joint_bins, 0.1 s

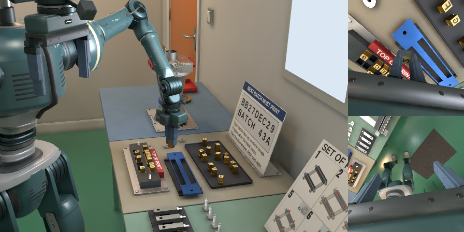R joints 151 41 -119 102 -45 97 -128, 370 -192 520, 0 0 -100, 0 -100 0, 110. L joints 5 103 -52 117 -101 43 100, 250 465 89, 0 0 -100, 96 -27 0, 15. Torso joints 490. Base. Camera 887 -752 749, -42 82 -38, 89 46 0

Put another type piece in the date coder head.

128 128 128 129 128 127 128 255 146 132 102 138 114 123 177 0 129 128 128 128
